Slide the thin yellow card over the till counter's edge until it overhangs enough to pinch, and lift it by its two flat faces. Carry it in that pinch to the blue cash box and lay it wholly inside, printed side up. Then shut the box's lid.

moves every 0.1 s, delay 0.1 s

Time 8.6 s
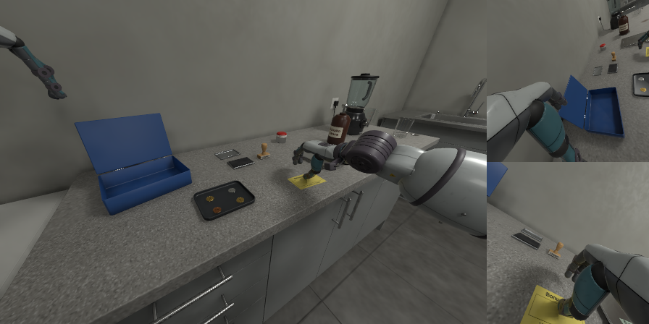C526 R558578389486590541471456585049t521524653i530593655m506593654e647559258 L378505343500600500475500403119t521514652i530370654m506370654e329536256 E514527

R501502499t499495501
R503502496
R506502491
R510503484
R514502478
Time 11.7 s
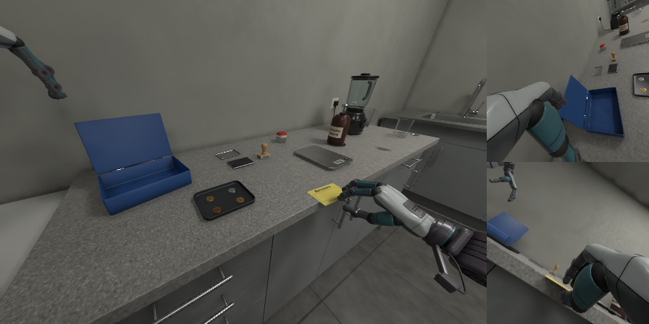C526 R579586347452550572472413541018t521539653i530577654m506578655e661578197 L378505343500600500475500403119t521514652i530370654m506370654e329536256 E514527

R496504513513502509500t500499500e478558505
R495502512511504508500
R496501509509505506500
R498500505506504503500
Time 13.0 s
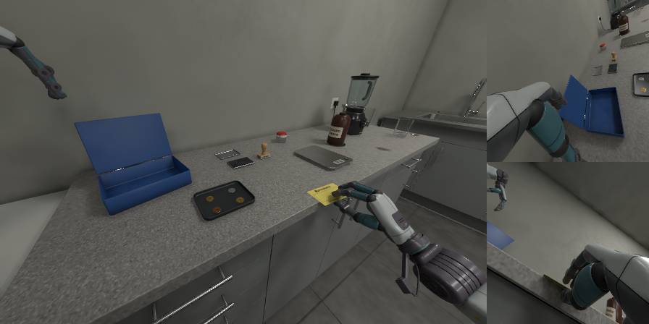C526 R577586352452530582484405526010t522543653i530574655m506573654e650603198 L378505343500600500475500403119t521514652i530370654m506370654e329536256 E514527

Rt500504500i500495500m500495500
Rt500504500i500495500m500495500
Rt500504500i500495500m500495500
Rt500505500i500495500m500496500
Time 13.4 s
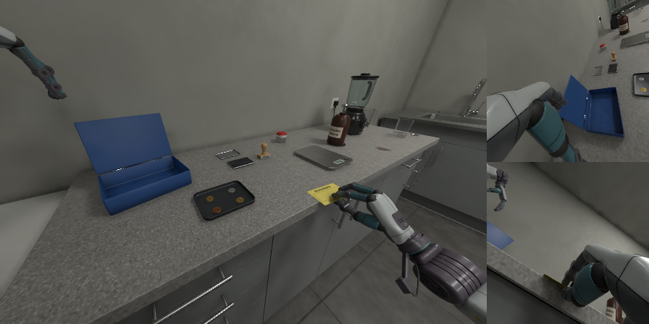C526 R577586352452530582484405526000t522547654i530568655m506567655e650603198 L378505343500600500475500403119t521514652i530370654m506370654e329536256 E514527

Rt500503499i500499499m500499499
Rt500507497i500497498m500499498
Rt501512496i500494497m500497498
R500496500499500500500t501511496
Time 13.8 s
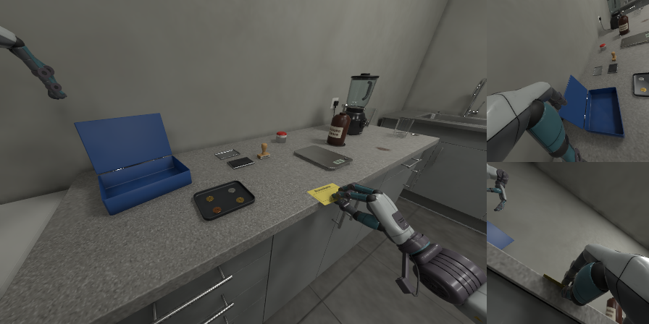C526 R577586352452530582484405526000t522549653i530567654m506567654e650603198 L378505343500600500475500403119t521514652i530370654m506370654e329536256 E514527

R500488499497500499500i499493497m500496498
R500475499495499498500m501495498
R498461500493498497500
R495455501493498497500i500493498
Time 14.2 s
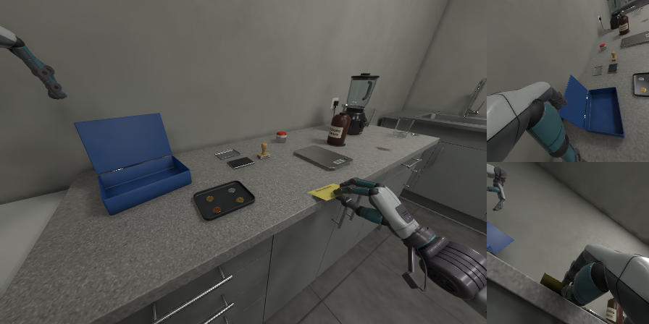C526 R576575352452538579481407533000t522550653i529567654m506566654e654595200 L378505343500600500475500403119t521514652i530370654m506370654e329536256 E514527

R491457501494497498500
R489462502495496499500
R487465503496496499500
R480472505495496499500
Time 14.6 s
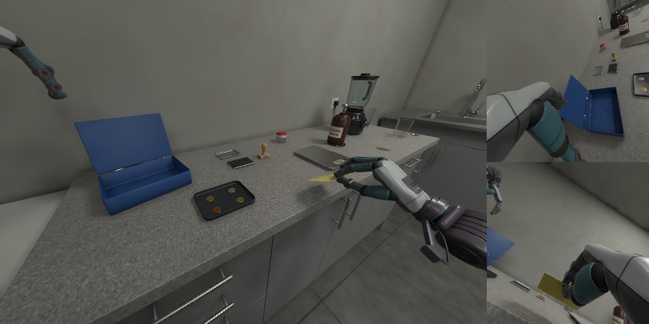C526 R573562353450543575478410537000t522550653i530567654m506566654e660579206 L378505343500600500475500403119t521514652i530370654m506370654e329536256 E514527

R473477505494496499500
R468480507494496499500
R459483508493495499500
R450486509492495499500e496478543
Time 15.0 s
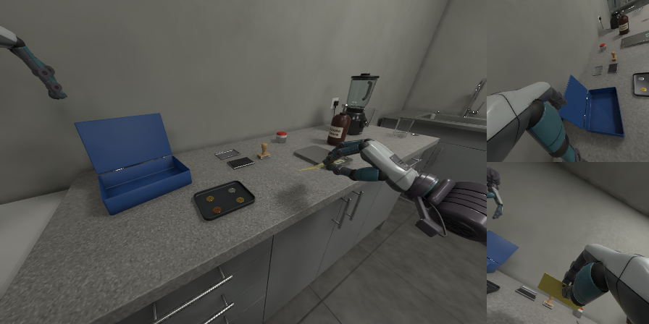C526 R557554356445551566474414545000t522550653i530567654m506566654e661569218 L378505343500600500475500403119t521514652i530370654m506370654e329536256 E514527

R445488510492494498500e492479548
R443490511492494498500e488483551
R443491511491494498500e484486553
R443492510491495499500e481487553
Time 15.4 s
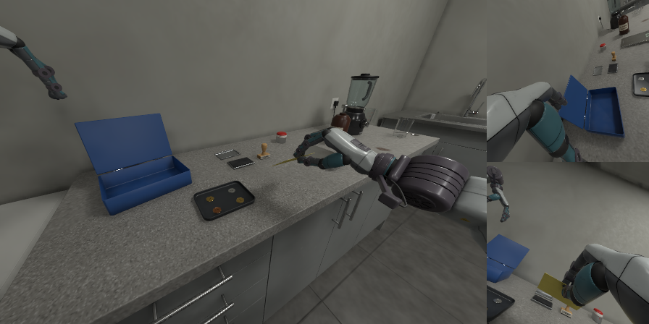C526 R537551360442558557469420551000t522550653i530567654m506566654e657562238 L378505343500600500475500403119t521514652i530370654m506370654e329536256 E514527

R443492510492495499500e478487553
R442492511492495498500e475489553
R442492511492496498500e471490553
R442493510493496497500
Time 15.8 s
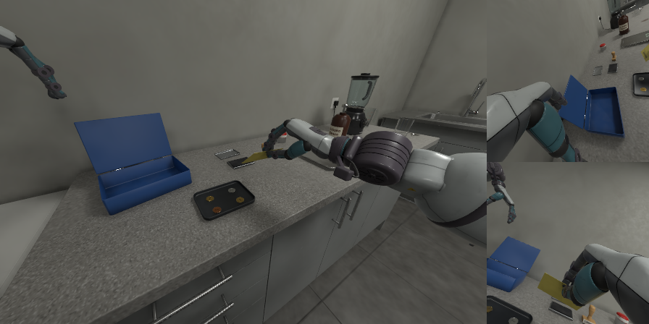C526 R512548364440567545463428559000t522550653i530567654m506566654e647557258 L378505343500600500475500403119t521514652i530370654m506370654e329536256 E514527

R442495510494497497500
R442494510494497497500
R441496510494498497500
R441495509495498496500
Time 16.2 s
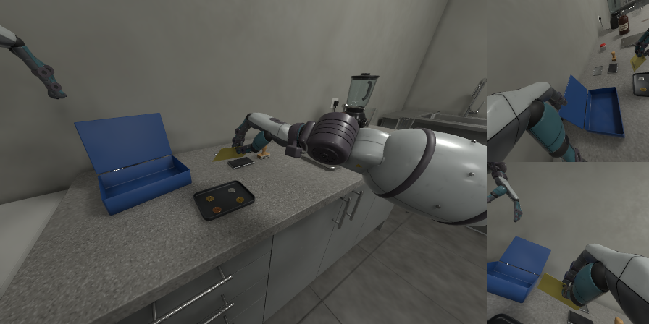C526 R488546367442573536458435563000t522550653i530567654m506566654e632553278 L378505343500600500475500403119t521514652i530370654m506370654e329536256 E514527

R441498509495499495500e454486543
R442497509496500495500e452483540
R441498508496500495500
R440499508497500494500
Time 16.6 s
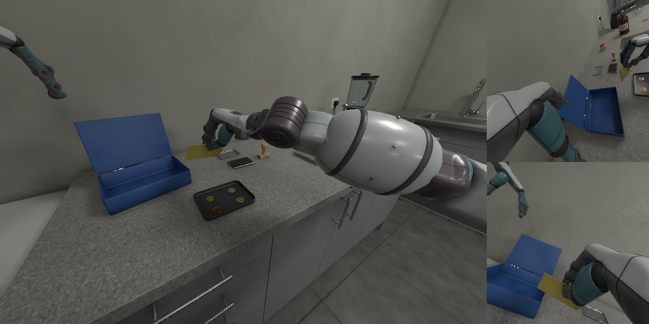C526 R468546370446578531453442566000t522550653i530567654m506566654e613546294 L378505343500600500475500403119t521514652i530370654m506370654e329536256 E514527

R440500508497501494500
R440500508498502494500
R440501508498502494500
R441501508498501493500
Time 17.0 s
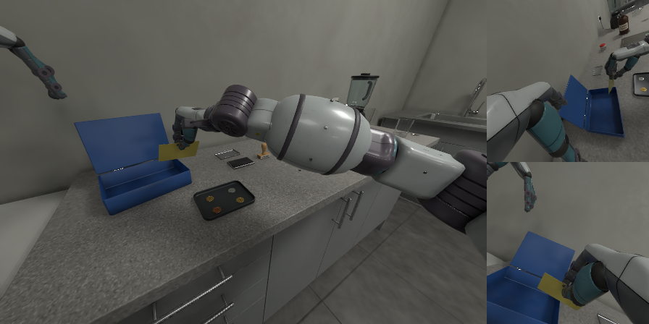C526 R445546373454584528449449569000t522550653i530567654m506566654e591540306 L378505343500600500475500403119t521514652i530370654m506370654e329536256 E514527

R442501507498501493500
R446500507498502494500
R456501505499502495500
R469500504499501497500
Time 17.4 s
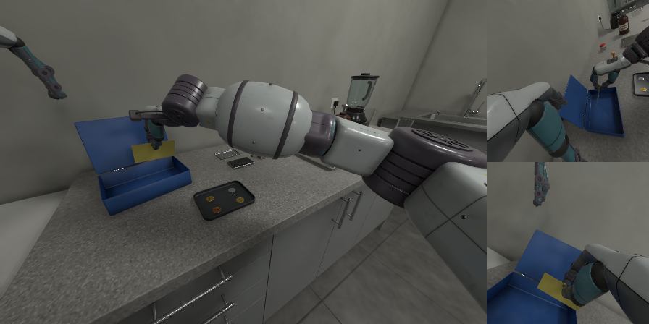C526 R424547376462589525445457572000t522550653i530567654m506566654e568532312 L378505343500600500475500403119t521514652i530370654m506370654e329536256 E514527

R484499503
hold
hold
R500502500501500500500
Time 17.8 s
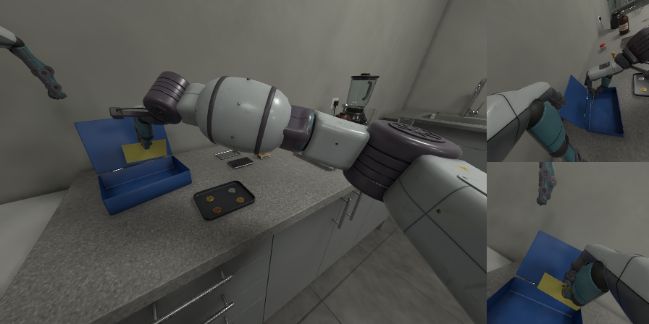C526 R420547376463590525445457572000t522550653i530567654m506566654e564531313 L378505343500600500475500403119t521514652i530370654m506370654e329536256 E514527

R498510504503498501500
R495520509505495502500
R494532514507493503500
R493539515508492503500
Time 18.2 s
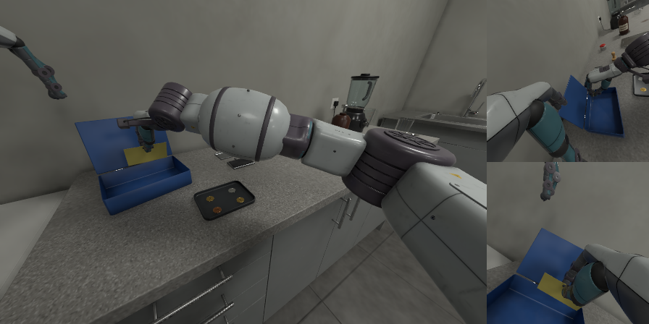C526 R418556380459587529441451565000t522550653i530567654m506566654e564537313 L378505343500600500475500403119t521514652i530370654m506370654e329536256 E514527

R495540511507494504500
R497535506506497504500
R501528500
R504522497502500502500
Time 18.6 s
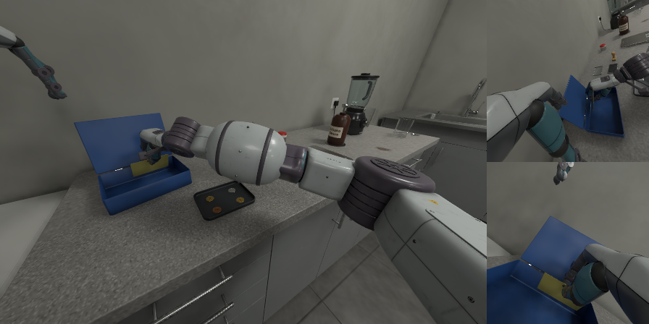C526 R417569382455583533441445559000t522550653i530567654m506566654e565551313 L378505343500600500475500403119t521514652i530370654m506370654e329536256 E514527

R507515494
R508512493499500500500
R505506495
hold
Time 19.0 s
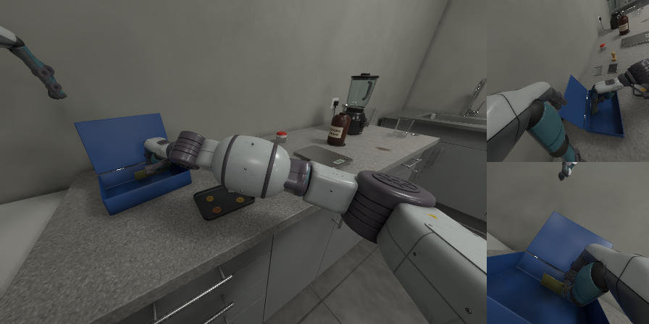C526 R419572380454583533441444559000t522549653i530566654m506566654e568556312 L378505343500600500475500403119t521514652i530370654m506370654e329536256 E514527

hold
hold
R501502499499500499500t501505499i500497499m500498499
R502504498498500498500t499500500i500499500m500499500
R503506497498500497500t500499500i500501500m500501500
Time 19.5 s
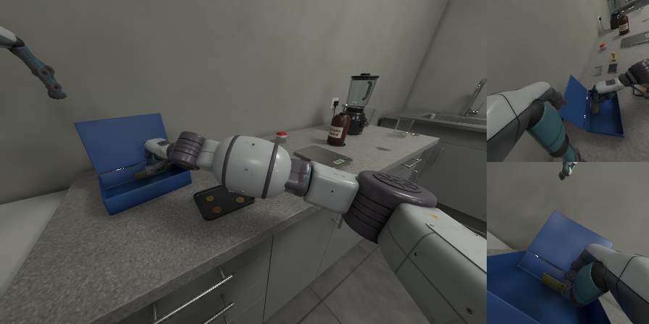C526 R419573380455583532441445559000t522549653i530566654m506566654e568555312 L378505343500600500475500403119t521514652i530370654m506370654e329536256 E514527

R503508497497500497500i500501500
R502509498496500496500i500502500m500502500
R501509499495500495500t500500499
R501506498495500495500t500497499i500506500m500505500
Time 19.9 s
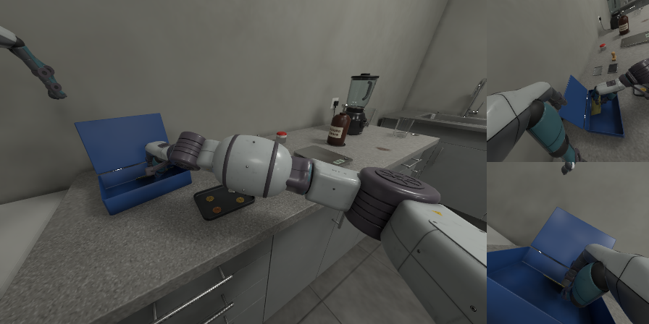C526 R421576378460587528438452562003t522545654i530569655m506569655e568552312 L378505343500600500475500403119t521514652i530370654m506370654e329536256 E514527

R503503496495500495500t500493499i500511500m500510500
R505500494495500496500t500488499i500512500m500512499
R505498494496499496500t500487500i500512500m500514499
R505497495496500497500t500490500i500509500m500510500
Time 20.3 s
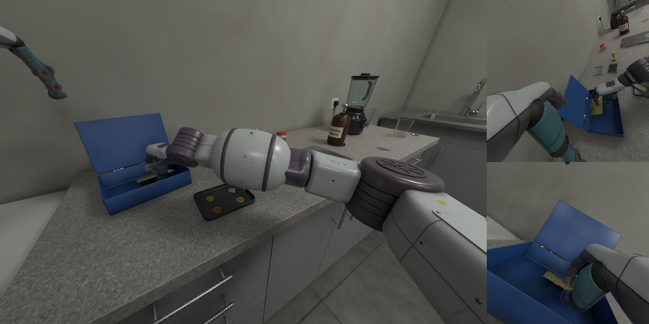C526 R422577376465591522435459564027t522534653i530581654m506582654e568546313 L378505343500600500475500403119t521514652i530370654m506370654e329536256 E514527

R504496495496500497500t500495501m500505501
R505488495
R505477495
R507464494
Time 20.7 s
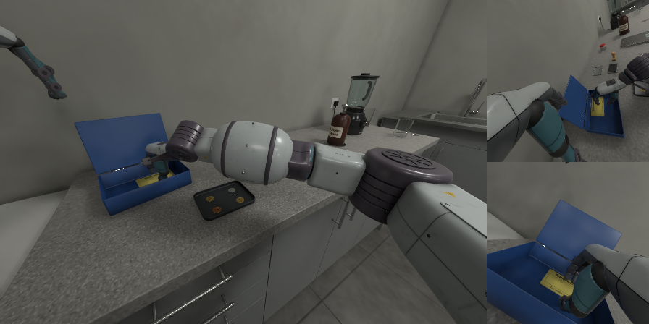C526 R425573374467592519434463565037t521529653i530586655m506587655e570541312 L378505343500600500475500403119t521514652i530370654m506370654e329536256 E514527

R507456494501500500500
R506449500503501501500
R503449509504502502500
R501450520506503503500
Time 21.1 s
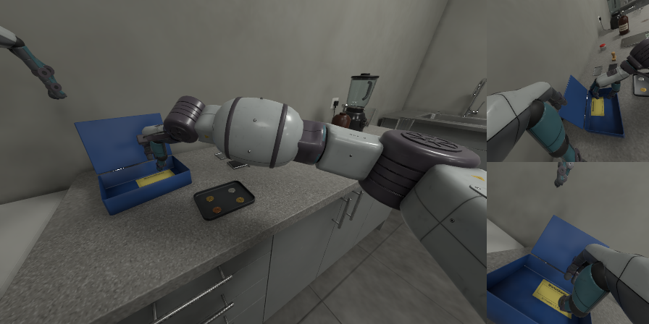C526 R427554375466591523436460565037t521529654i530586655m506587655e571531312 L378505343500600500475500403119t521514652i530370654m506370654e329536256 E514527

R498452527508504504500
R496454531509504504500
R494456532509504504500
R490463533509504504500e482476499
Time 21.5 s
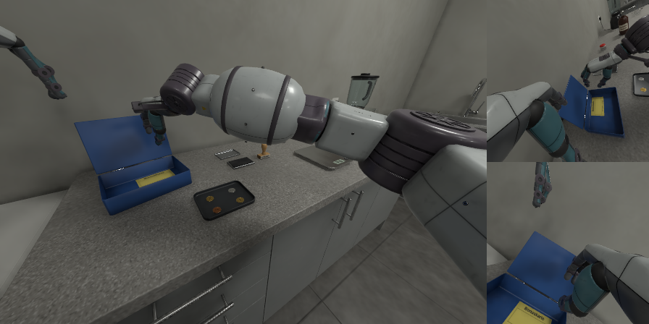C526 R426535387463587534441450563037t521529654i530587655m506587655e566524312 L378505343500600500475500403119t521514652i530370654m506370654e329536256 E514527

R484471532508504504500e478465496
R482481527506503503500e476463495
R483488520505502502500e479479497
R491496511e488495500
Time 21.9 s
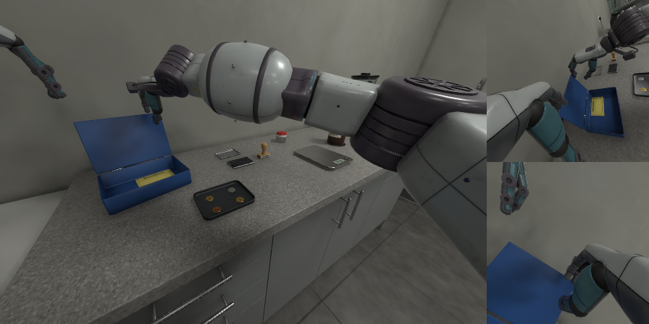C526 R419525398462582543445443561037t521529654i530587655m506587655e558511310 L378505343500600500475500403119t521514652i530370654m506370654e329536256 E514527

R497501505e496503501
Re501501500
hold
hold
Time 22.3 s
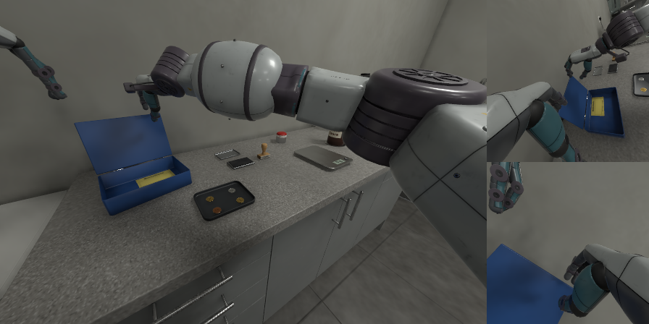C526 R418526399461581544446442561037t521529654i530587655m506587655e556512310 L378506343500600500475500403119t521514652i530370654m506370654e329537256 E514527

hold
hold
R501501501
hold
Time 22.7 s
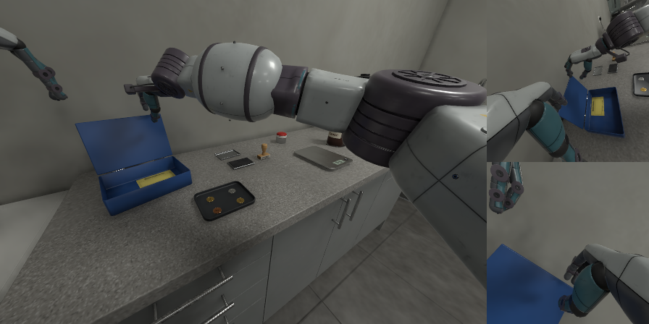C526 R418526399461581544446442561037t521529654i530587655m506587655e556513310 L378506343500600500475500403119t521514652i530370654m506370654e329537256 E514527

hold
hold
R494501507
R488501514
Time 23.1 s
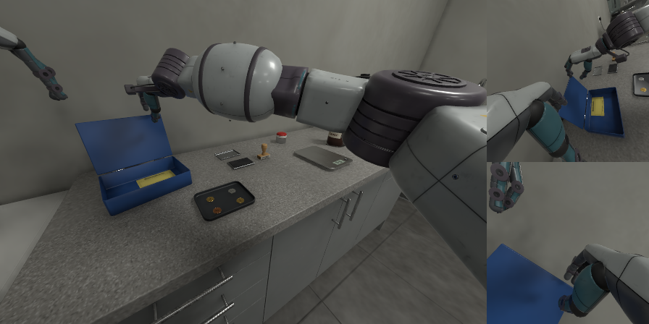C526 R418526400461581544446442561037t521529654i530587655m506587655e555513311 L378506343500600500475500403119t521514652i530370654m506370654e329537256 E514527

R482503519
R481504520
R486511515
R493517509500501501500
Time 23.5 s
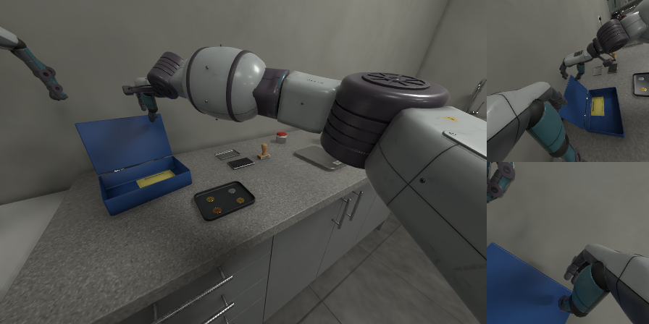C526 R411528407462582543446442561037t521529654i530587655m506587655e545514311 L378506343500600500475500403119t521514652i530370654m506370654e329537256 E514527

R500521502
R503519497
R509512490
R515505483
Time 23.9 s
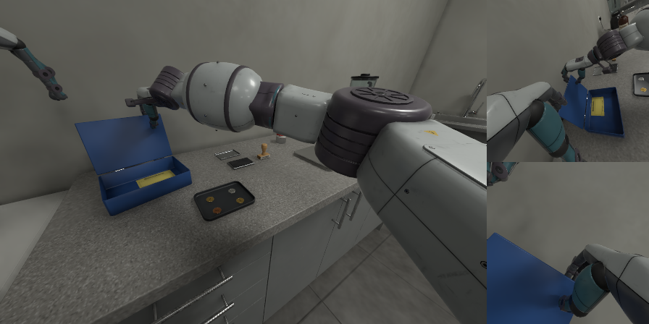C526 R412536406461581544447442561037t521529654i530587655m506587655e548519312 L378506343500600500475500403119t521514652i530370654m506370654e329537256 E514527

R520499479
R521498477500499499500
R522499475499499499500
R523500473
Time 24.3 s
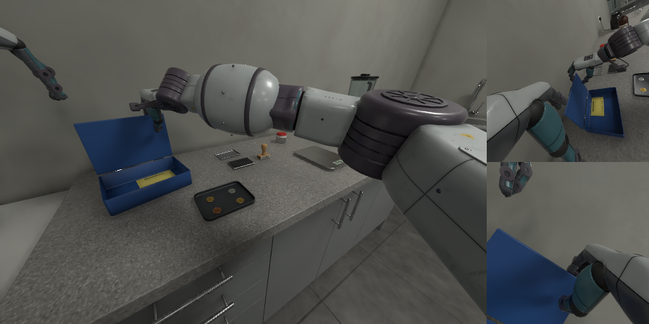C526 R420535398461581544446442561037t521529654i530587655m506587655e560519312 L378506343500600500475500403119t521514652i530370654m506370654e329537256 E514527

R525504472498499500500
R527508472
R528516472498498499500
R527524473
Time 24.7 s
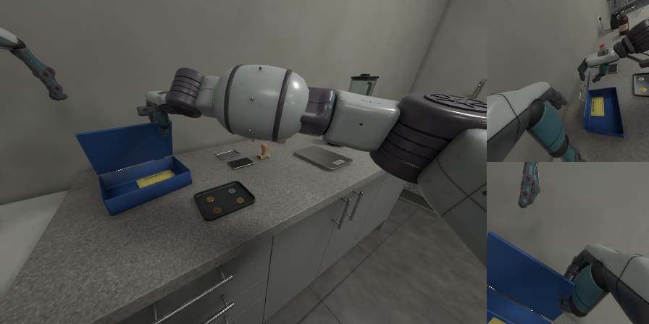C526 R432539385461582542445442561039t521528654i530587655m506587655e574521309 L378506343500600500475500403119t521514652i530370654m506370654e329537256 E514527

R523530476
R519534479498499499500
R516535483t500502499
R513534486
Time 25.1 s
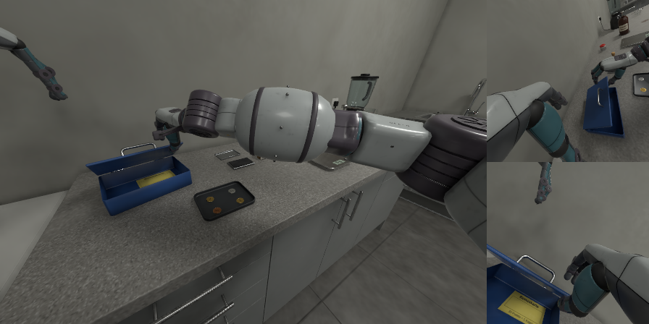C526 R439551377461582541445443561038t522528654i530587655m506587655e586530307 L378506343500600500475500403119t521514652i530370654m506370654e329537256 E514527

R510529489499499500500
R507523491t500502500
R504513495
hold
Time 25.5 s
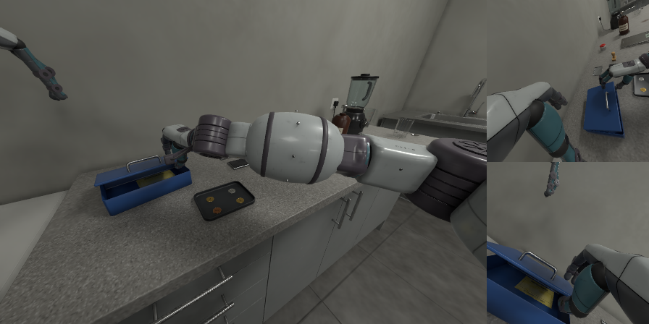C526 R442561373460583540444444561038t521528653i530587655m506587655e590538306 L378506343500600500475500403119t521514652i530370654m506370654e329537256 E514527

R500500500
hold
Rt500503499
R501501499
R503503497
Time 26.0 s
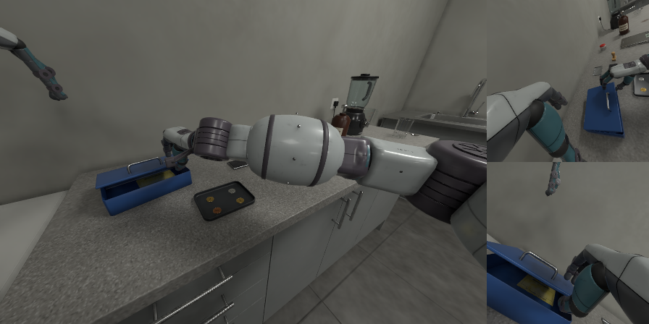C526 R442561373461583540444444561036t522530653i530587655m506587655e590538306 L378506343500600500475500403119t521514652i530370654m506370654e329537256 E514527

R505505495
R505507495
R503508496t499501500
R502509498
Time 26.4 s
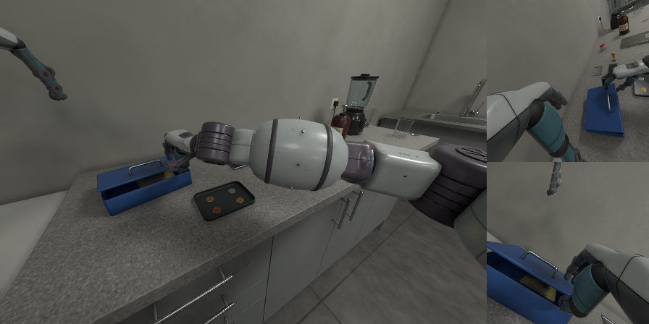C526 R444564372461583540444444561036t521530653i530587655m506587655e592540306 L378506343500600500475500403119t521514652i530370654m506370654e329537256 E514527

R501508499
R500507500t500501500
R500506500
R500505500
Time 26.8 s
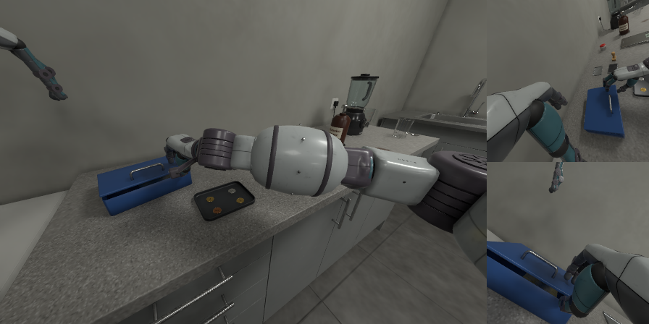C526 R444566371461583540444444561037t521529653i530587655m506587655e592543306 L378506343500600500475500403119t521514652i530370654m506370654e329537256 E514527

R500505500
R499504500t500502500
R499503500
R500502500e501496500
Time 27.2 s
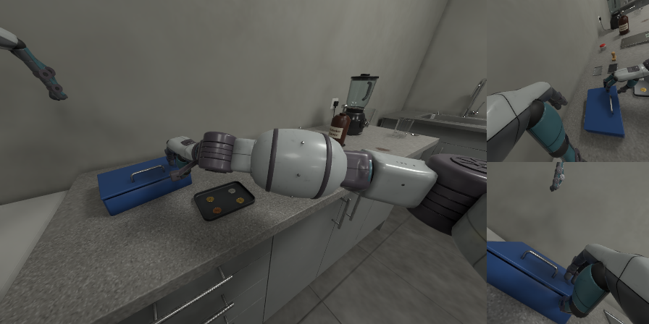C526 R444568371461583540444444561038t521528653i530587655m506587655e592544306 L378506343500600500475500403119t521514652i530370654m506370654e329537256 E514527

R500502500e501496500
Re501499500
R499501500t501503500
R500502500
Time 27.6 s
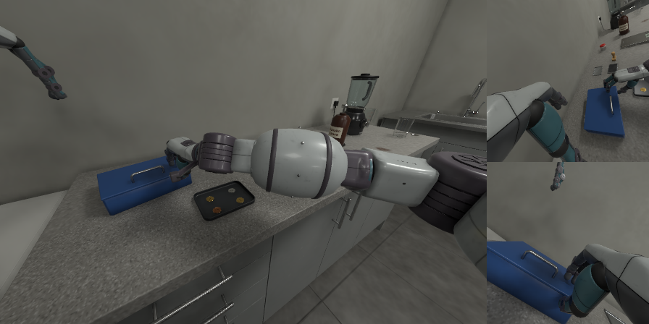C526 R444568371461583540444444561038t521528653i530587655m506587655e592543306 L378505343500600500475500403119t521514652i530370654m506370654e329536256 E514527

Rt501504500
hold
hold
R504497495t501502499i500501500m500501499
R509492490t501498499i500504500m500504499
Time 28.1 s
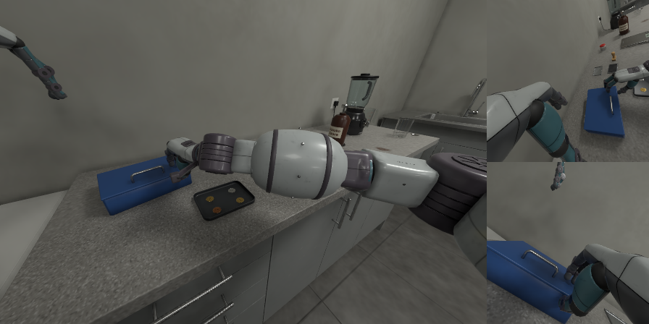C526 R444569371461583540444444561037t521529654i530587655m506587655e593543305 L378505343500600500475500403119t521514652i530370654m506370654e329536256 E514527

R512479486499500498500t500492500i500508500m500508500
R513468486497500497500t500487500i500510500m500510500
R509456488495499495500t499486500i500511500m500511500
R507452491493500494500i500508500m500508500
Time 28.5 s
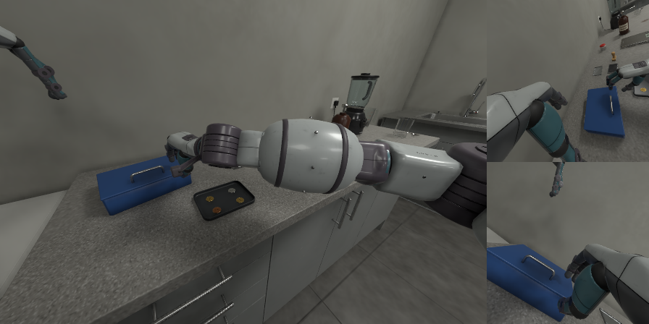C526 R449559366463585538443447562054t522521653i530596655m506596654e597531303 L378505343500600500475500403119t521514652i530370654m506370654e329536256 E514527

R505450493493500494500
R505455493494500495500t500498500
R505465495496500496500
R504474497497500497500
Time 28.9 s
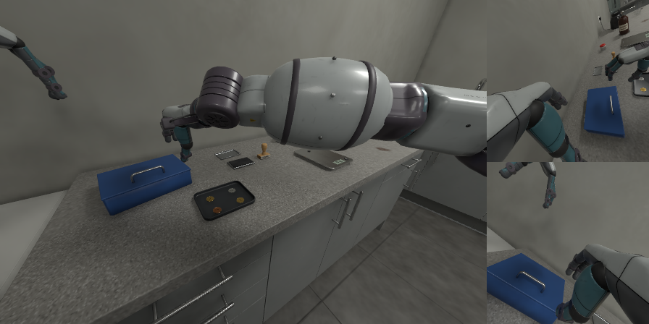C526 R452541362469590531439456566067t521514653i530602655m506602654e596511299 L378505343500600500475500403119t521514652i530370654m506370654e329536256 E514527

R502487499498500498500e498482495
R500495500e500491497
hold
R500500500
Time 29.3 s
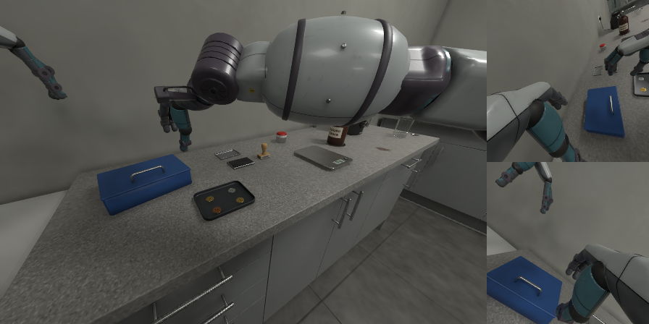C526 R452536362471591529438459567068t521514653i530602655m506602654e595506298 L378505343500600500475500403119t521514652i530370654m506370654e329536256 E514527

hold
hold
hold
hold
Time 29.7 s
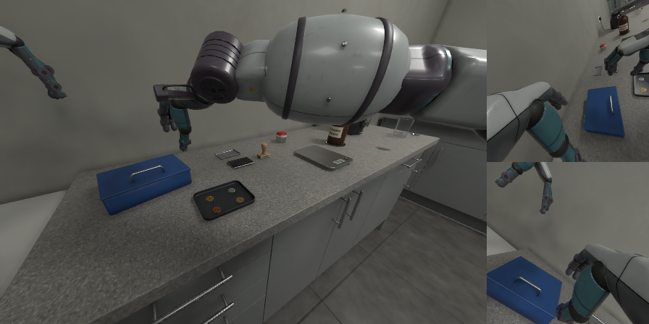C526 R452536362471591529438459567068t521514653i530602655m506602654e595506298 L378505343500600500475500403119t521514652i530370654m506370654e329536256 E514527

R500500500
hold
hold
hold
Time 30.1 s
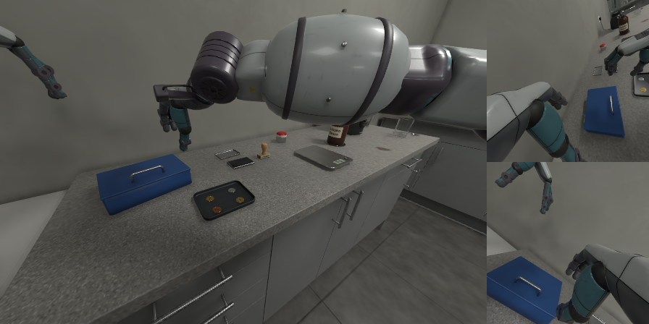C526 R452536362471591529438459567068t521514653i530602655m506602654e595506298 L378505343500600500475500403119t521514652i530370654m506370654e329536256 E514527

hold
hold
hold
hold
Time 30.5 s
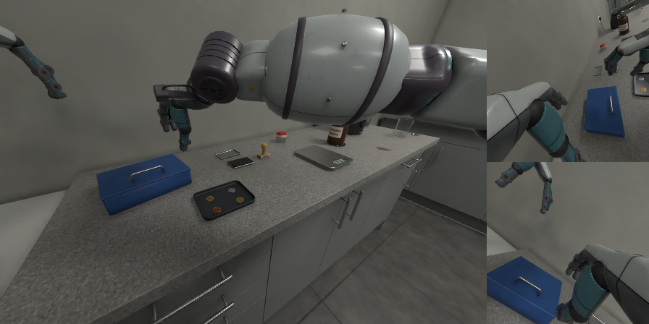C526 R452536362471591529438459567068t521514653i530602655m506602654e595506298 L378505343500600500475500403119t521514652i530370654m506370654e329536256 E514527

done
